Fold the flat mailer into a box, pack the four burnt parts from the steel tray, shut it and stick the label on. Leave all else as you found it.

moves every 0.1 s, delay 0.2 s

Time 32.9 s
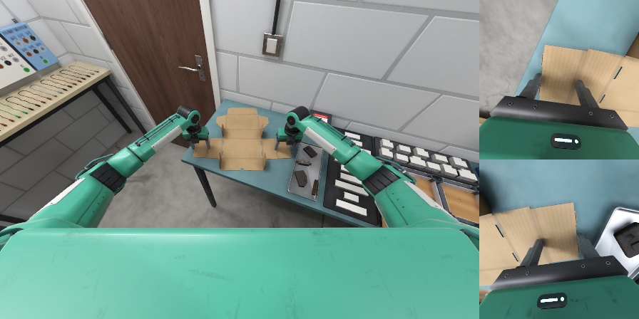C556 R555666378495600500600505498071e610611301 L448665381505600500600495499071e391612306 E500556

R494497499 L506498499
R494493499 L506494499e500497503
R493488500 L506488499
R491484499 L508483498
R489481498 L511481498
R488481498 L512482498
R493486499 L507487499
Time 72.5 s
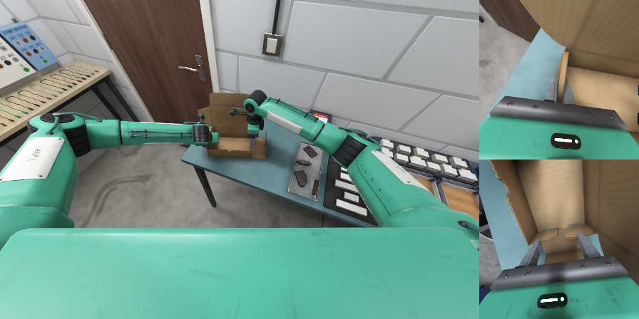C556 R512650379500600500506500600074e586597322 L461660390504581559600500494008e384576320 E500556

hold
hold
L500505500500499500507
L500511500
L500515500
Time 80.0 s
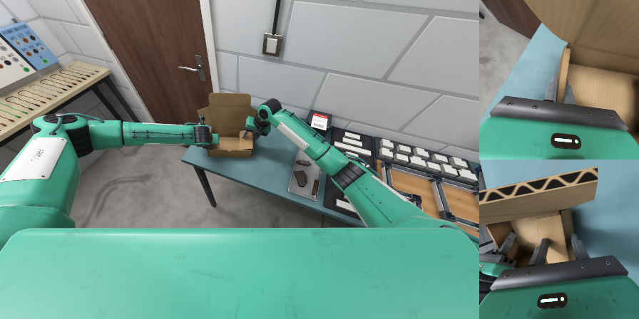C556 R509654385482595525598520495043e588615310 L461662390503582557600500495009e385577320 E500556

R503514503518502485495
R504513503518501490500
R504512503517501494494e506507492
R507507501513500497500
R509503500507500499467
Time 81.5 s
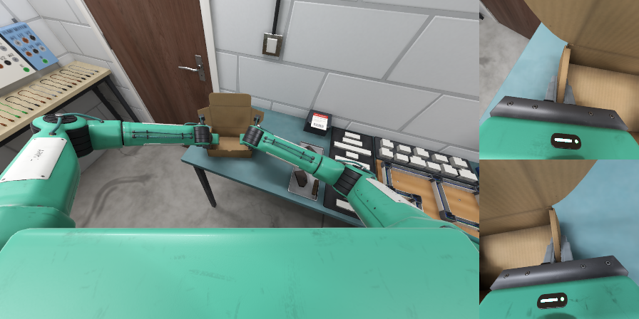C556 R512660386503581558600500495008e591618306 L461662390503582557600500494009e385577320 E500556

R501516500
R501518499500501500507
R501521499
R501523499
R501525499
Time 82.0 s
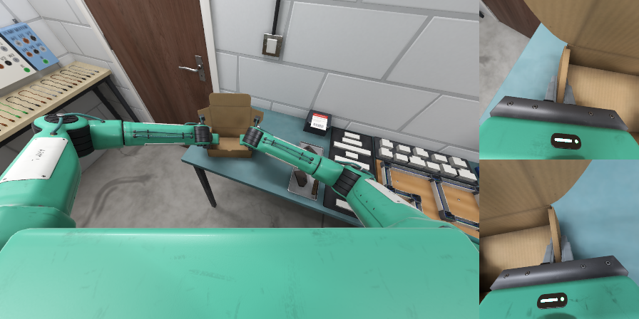C556 R512663388502582558600501495010e590619307 L461663390503583556600500495009e385577322 E500556

R502524500502500499507
R502524501
hold
R502523501
hold
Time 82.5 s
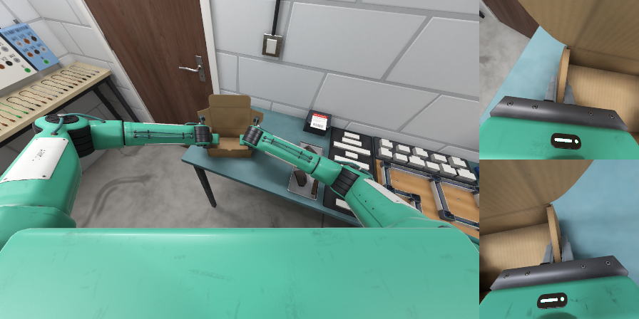C556 R512664388502583555600500495010e589619308 L461663391502582557600500495009e385577322 E500556

hold
hold
hold
R501508500505500499518e502502497 L501498500503501500519
R500495499e504499499 L501494499
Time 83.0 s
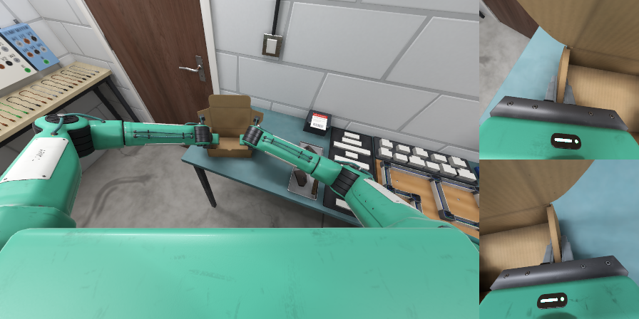C556 R512664388502583555600500495010e589619308 L461663391502582557600500495009e385577322 E500556

R499492499e503500499
R500491498505501500500 L501494497
R500480493 L500481493
R502466488 L499467490501500500507
R509456484 L496459488e485478495
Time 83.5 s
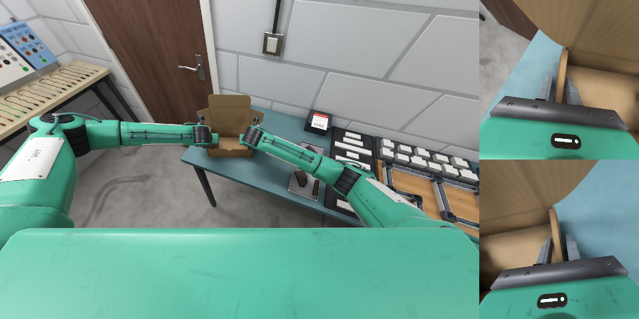C556 R512659384503581558600500495028e591618306 L461658388503581558600500495028e383575319 E500556

R520455481500499500513 L491456487500503499500e481472492
R537465480499497499500 L481459487499517498500
R550479481498493499500e551482483 L471466488498531497500
R546490484496487497500 L471474492498532496500e462463468
R536494487495483496500 L477480497499527497500
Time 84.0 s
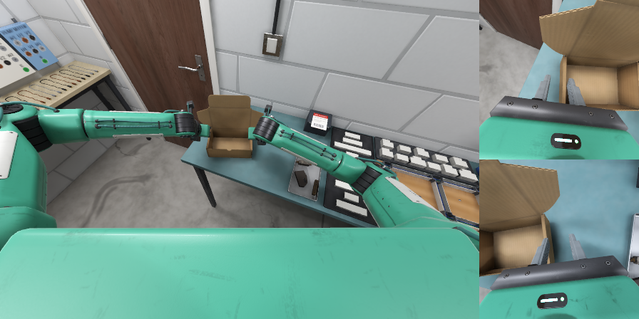C556 R526640375501582558600499500041e608611302 L452637382518582555596498471035e366560309 E500556

R531497489494481496500 L481484501499524497500
R530498490494480496500 L481485503499523497500
R529498488494480496500 L486486508499522498500
R528498487494481496500 L492488514499522498500
R528498487494482496500 L496489518499522498500
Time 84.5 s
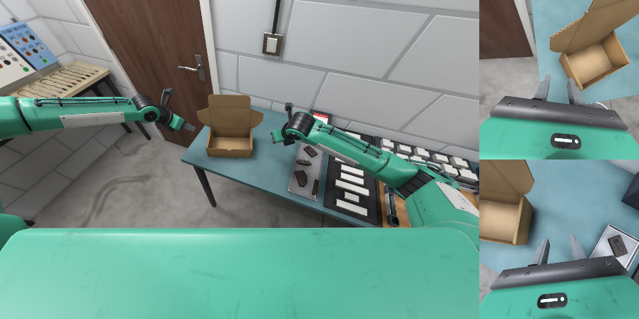C556 R544637369489587547593493535041e628599293 L442628383545581538573492432035e357549300 E500556

R528499487494481496500 L496489519499522497500
R533501484493477495500 L500491523499527497500e518538518
R540504480492472494500 L505493529499533496500
R542511479491468493500 L508495531499535496500
R536524482490464492500 L510494528499533496500
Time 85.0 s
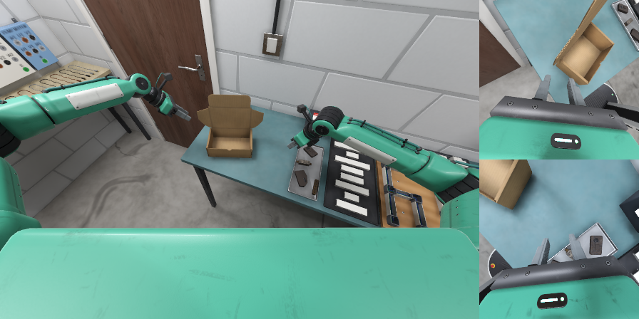C556 R561638361481594529570492571041e642588283 L441623396561579510532487406035e366563309 E500556

R526532487490465492500e499497503 L507496519499526497500
R513529492492473494500 L503498508500513499500
R503520496495484497500
R498508497498493498500
R499501498
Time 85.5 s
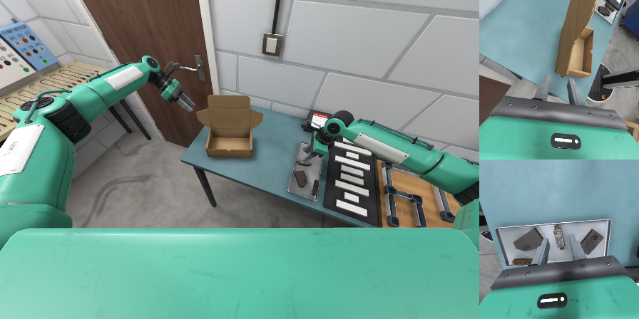C556 R573653355482598503523501597041e642586281 L443621405564576485495485401035e385567322 E500556

hold
hold
hold
hold
L499499498
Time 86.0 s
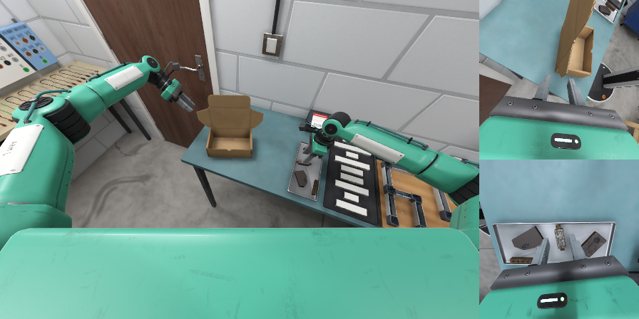C556 R573653355483599503522501597041e642586282 L443621405564576486495485401035e385567323 E500556

hold
hold
R505508498500499500500
R509517496500498500500
R509521496
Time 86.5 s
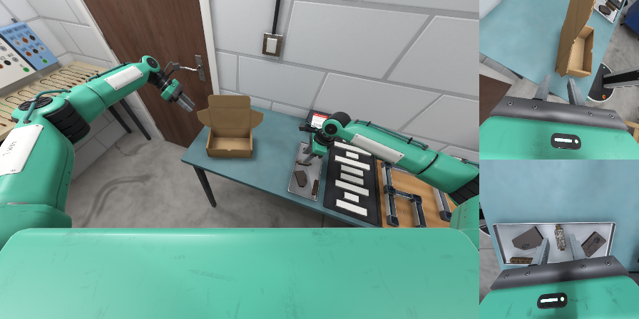C556 R574655355483599503522501598041e642587282 L443621405564576486495486401035e385567323 E500556

R506521497501499500500 L500499498
R503518498
R500513498
R499506499
hold
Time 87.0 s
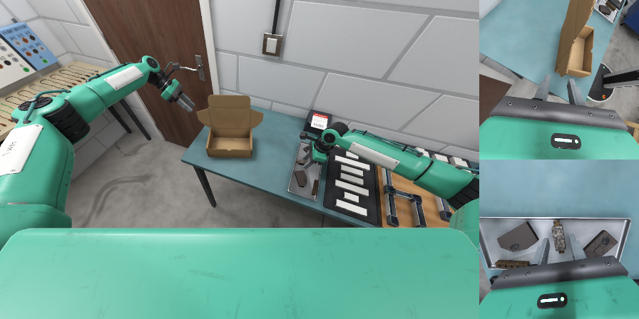C556 R576664354483598504520500598041e642590280 L443621405564576486495486401035e385567323 E500556

hold
R500499499500500500496
hold
R500499499500500500496
hold
R499499499500500500496
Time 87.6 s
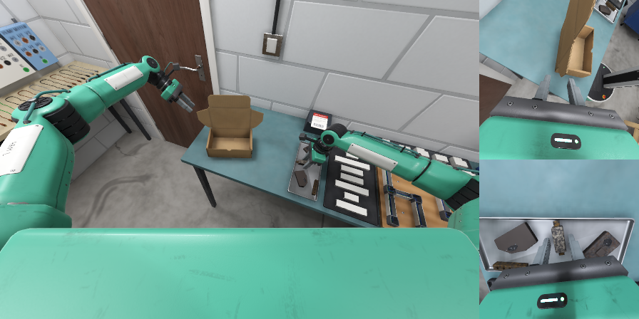C556 R576665354483598503520500598032e642590280 L443621405564576486495485401035e385567323 E500556

hold
R500499499500500500496
hold
R500499499500500500496
hold
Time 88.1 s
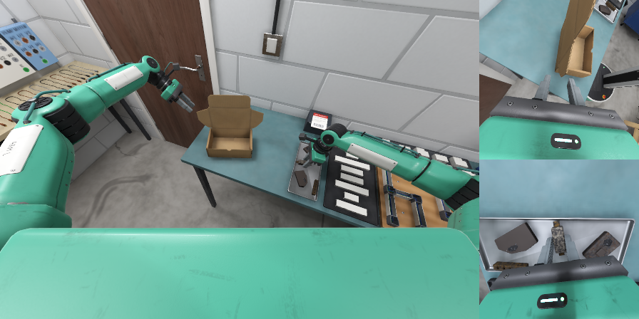C556 R576665354483598503520500598024e642590280 L443621405564576486495485401035e385567322 E500556

R499499499500500500496
hold
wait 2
R500482500
R499464500500501500500
R493451502500508500500
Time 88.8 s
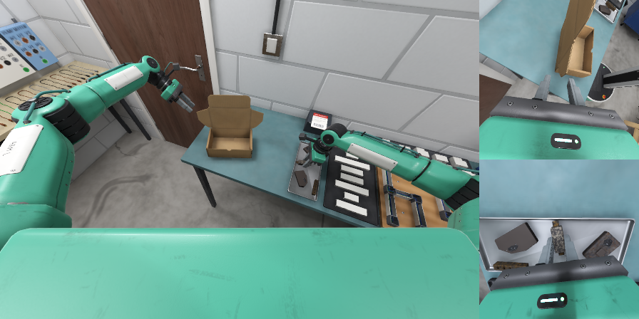C556 R576662354483598503520500598021e642589280 L443621405564576486495485401035e385567322 E500556

R485448505500517500500
R471455513500523500500e488495524
R458468519500527500500e477503535
R450482524500528500500e467511541
R447493525500529500500e460515542
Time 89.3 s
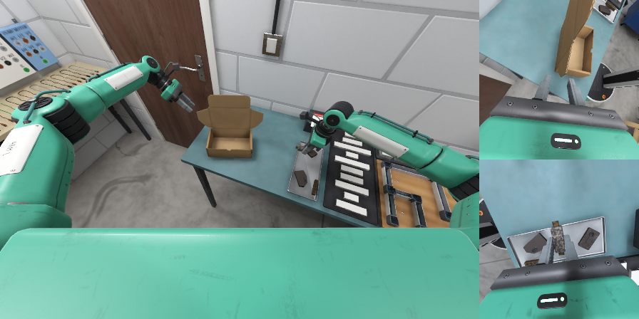C556 R564639360485599509551500586021e638585289 L443621405564576486495486401035e385567323 E500556

R445498523500529500500
R444498521501529500500
R443499517501529500500
R442499513500529500500
R441499510500529500500
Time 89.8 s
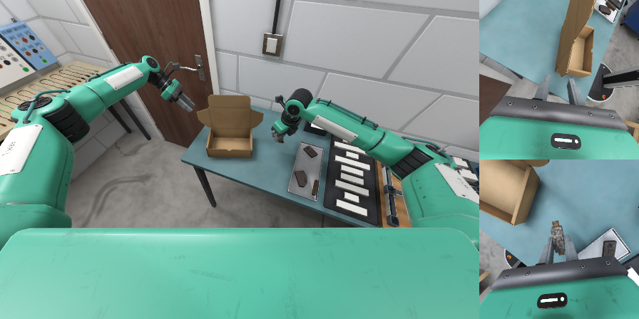C556 R535638372492599515588500547021e614593309 L443621405564576486495486401035e385567322 E500556

R441499508501528500500
R441499507501526500500e441505522
R442499507501522501500e440501519
R442499507501513501500e441499515
R442499507500505500500e441496512
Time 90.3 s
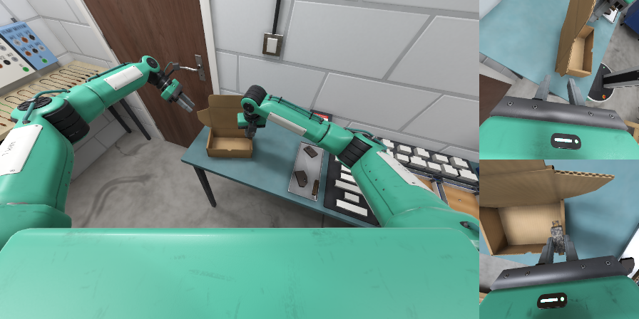C556 R500638378501599517600500497021e583597323 L443622405564576486495486401035e385567322 E500556

R442500507e441492510
R445505506
R460523504
R477542502
R492550501
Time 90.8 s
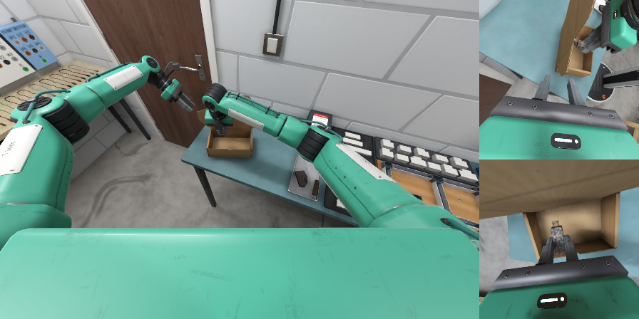C556 R473645381502599516600499495021e554595326 L443621405564576486495486401035e386567322 E500556

R500547500
R503537499
R501524498
R501511499
R502503499501500500510
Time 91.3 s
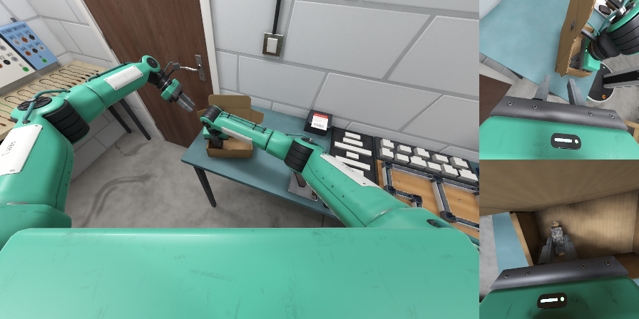C556 R471664382501599517600500495021e548604321 L443621405564576486495486401035e386567322 E500556

R502499499500500500507e500496501
hold
hold
hold
hold
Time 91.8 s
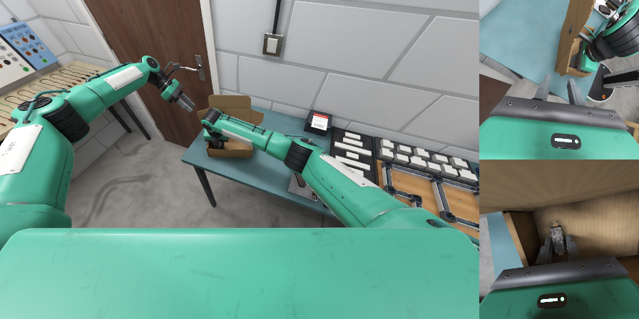C556 R471665382501599517600500495028e549603322 L443622405564576486495485401035e386567322 E500556

hold
hold
R502499499
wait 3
R501482499
R501463499
R503449498
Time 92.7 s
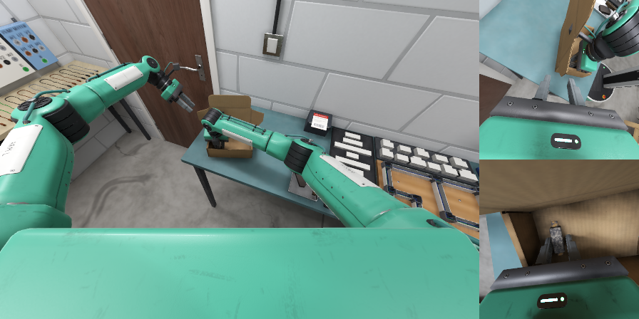C556 R471663382501599517600500495028e549603322 L443622405564576486495485401035e386567322 E500556

R510446497
R529458496e531487508
R548475493500500500540e548495503
R560489491500500500540
R563495490500499500540
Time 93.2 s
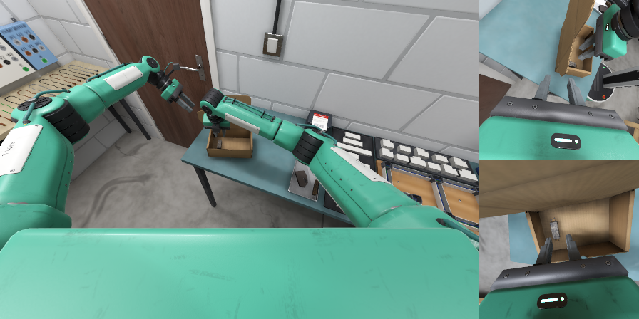C556 R483640380501598518600500495029e564596326 L443621405564576486495485401035e386567322 E500556

R563498490499496500539
R563498490499492500500
R563498490500486500500e560495482
R563498490500481500500e560490479
R562497485500479500500
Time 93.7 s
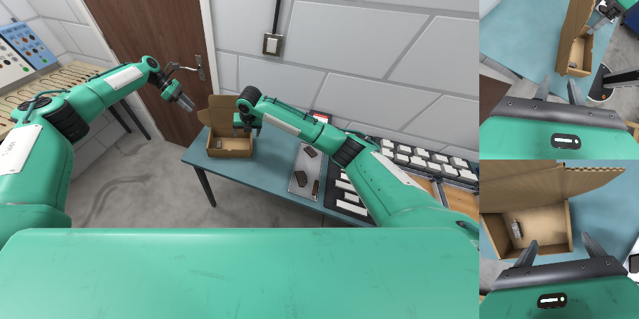C556 R512638376499598517600500505090e596598318 L443621405564576486495485401035e385567322 E500556

R559498479499478500500
R554499470499478500500
R548499461500479500500
R543499455500479499500
R541499452500478499500
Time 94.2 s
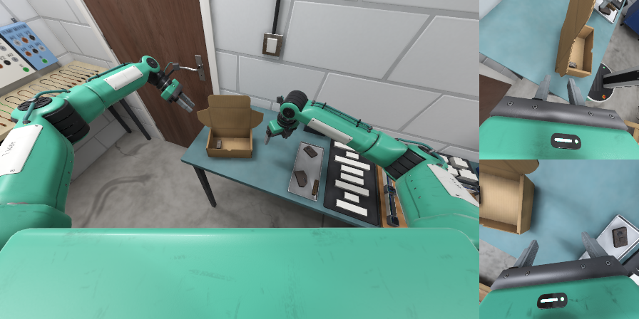C556 R543638364492598515590501544090e626592299 L443621405564576486495485401035e385567322 E500556

R540499452500478500500
R539500451499479500500
R538503451499479500500
R537508453500479500500
R530520462500479500500
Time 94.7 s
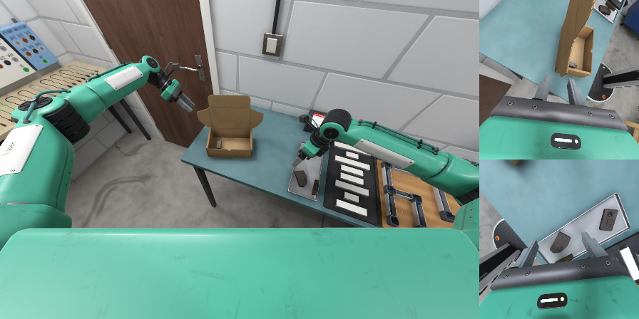C556 R567638336486598511562500578090e648581273 L443621405564576486495485401035e385567323 E500556

R521531473499480499500
R511531486499488499500
R504524495500496500500e499503500
R500513498
hold
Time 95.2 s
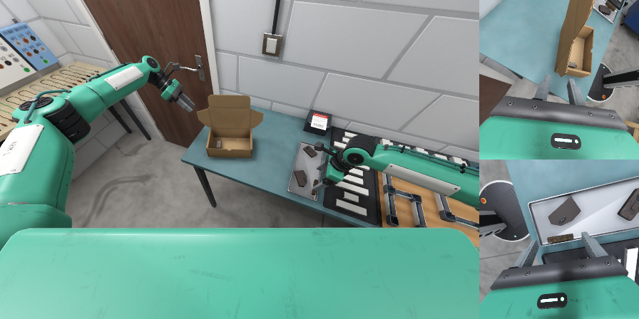C556 R577652324484598506539500592090e654576260 L443621405564576486495485401035e385567323 E500556

hold
hold
hold
hold
R499499500
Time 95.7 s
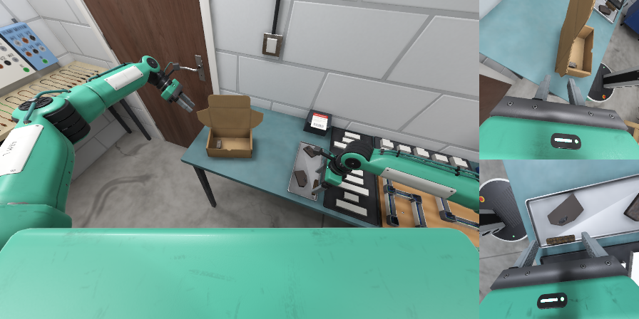C556 R577652324484598507539500592090e654576260 L443621405564576486495485401035e385567323 E500556

R498499500
hold
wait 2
R503508497
R507517496
R507522496500501500500
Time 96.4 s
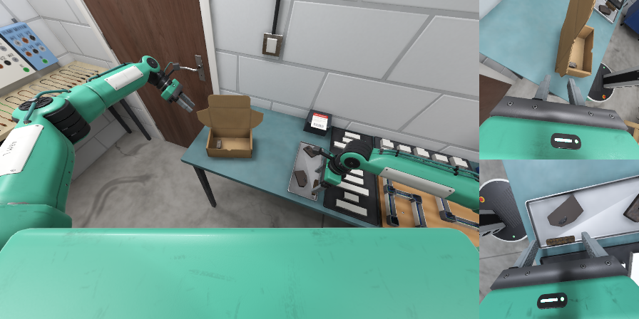C556 R577653324484598507539500592090e654576260 L443621405564576486495485401035e385567323 E500556

R505522496
R501518497
R500513499
R500506499
hold
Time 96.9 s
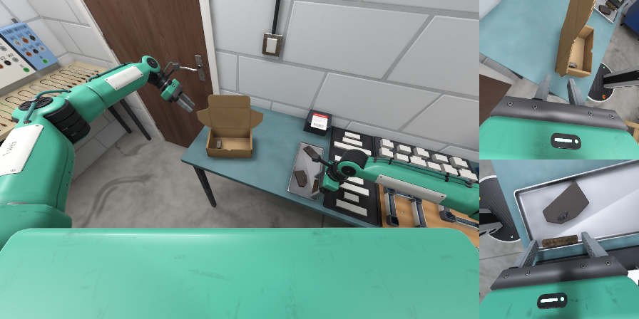C556 R579664323484598507540500592090e653579259 L443621405564576486495485401035e385567323 E500556

hold
R499499499500500500496
hold
R499499500500500499496
hold
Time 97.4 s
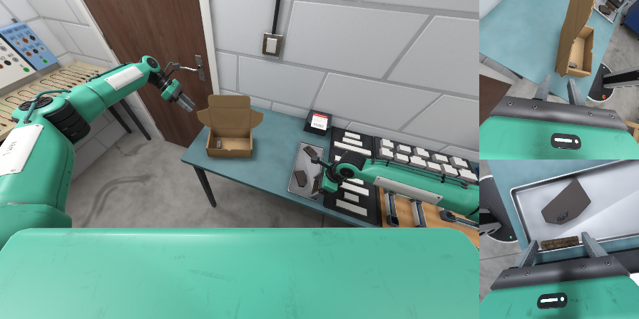C556 R579665323484598507540500592086e653580259 L443621405564576486495486401035e385567323 E500556

R500499499500500500496
hold
R500499499500500500496
hold
R499499499500500500496
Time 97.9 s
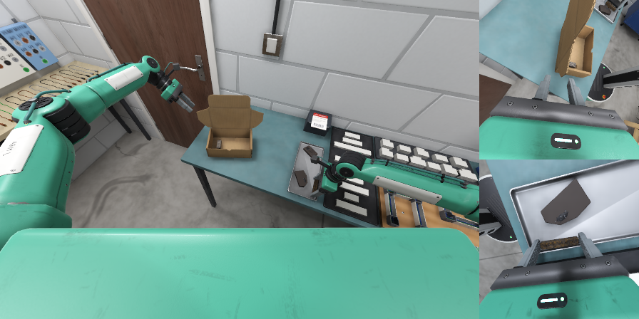C556 R580665323484599506540500592075e653580260 L443621405564576486495486401035e385567323 E500556

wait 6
R500499498
hold
hold
hold
R499482499
R498464500500501500500
R494450506501507500500
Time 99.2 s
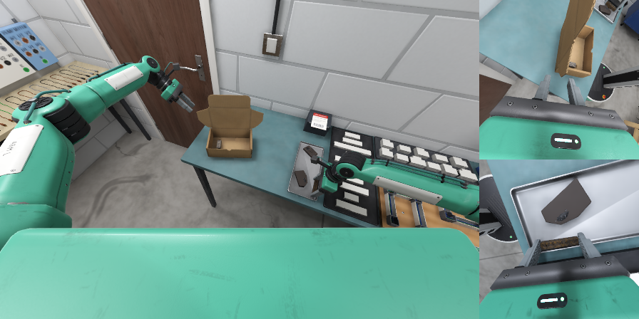C556 R579662322484599506540501592075e653578259 L443621405564576486495485401035e385567323 E500556

R488447512500514500500
R479455524500520500500
R469468535500523500500e482517543
R463482542500524500500
R461493545500524500500
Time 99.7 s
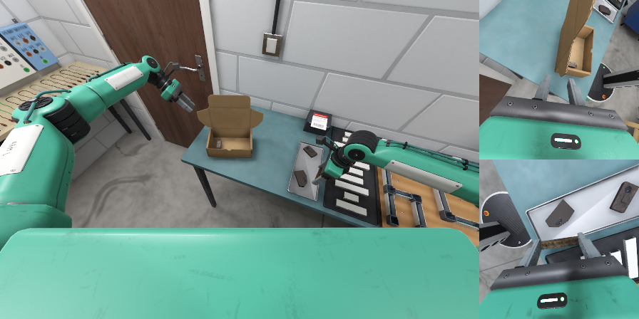C556 R573640331486599510560500580075e651578269 L443621405564576486495486401035e385567323 E500556

R460498545501525500500
R460498545501525500500
R460498545501524500500
R459499544501524500500
R455500538501525500500
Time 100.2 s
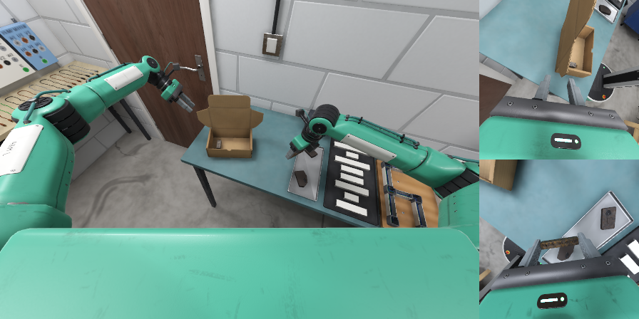C556 R552638355492599515590500544075e630592296 L443621405564576486495486401035e385567322 E500556

R450499530501524500500e446510539
R445499518501522500500e445508534
R442499508501519500500e445509528
R440500501500511500500e445508523
R439499498500504501500e447504520
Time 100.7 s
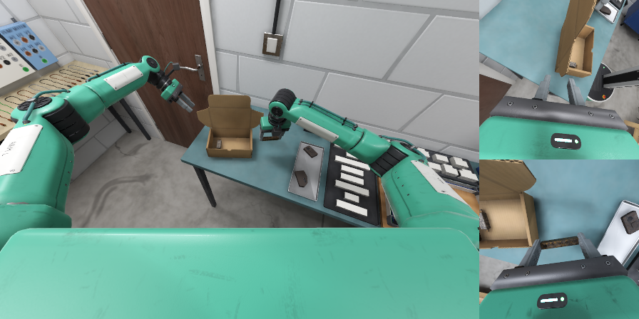C556 R526637372500599517600500502075e601597315 L443621405564576486495485401035e385567322 E500556

R440499498
R443505498
R457523498
R474541498
R490550498
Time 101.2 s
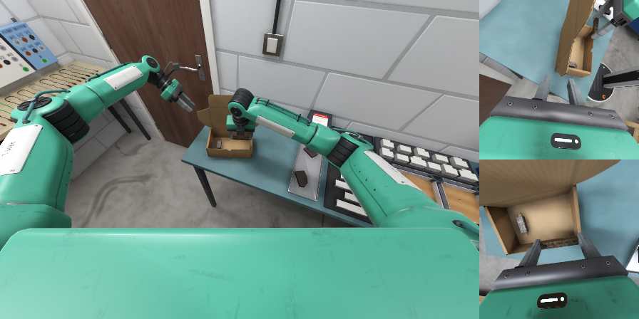C556 R494640372501599517600500495075e575600323 L443621405564576486495486401035e386567322 E500556

R499548499e494516491
R503537499
R503524499
R501512498
R501503498500500499510
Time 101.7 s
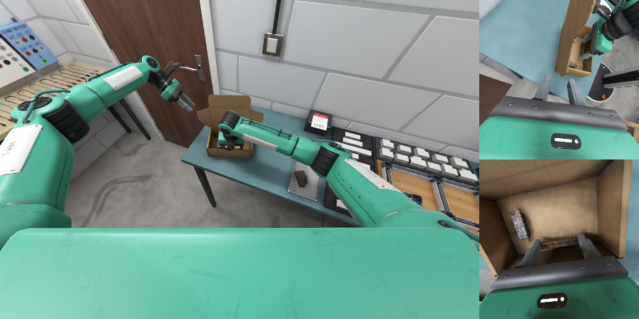C556 R489663372500599517600500495075e571608318 L443621405564576486495486401035e385567322 E500556

R501499499500500500507
hold
hold
hold
hold
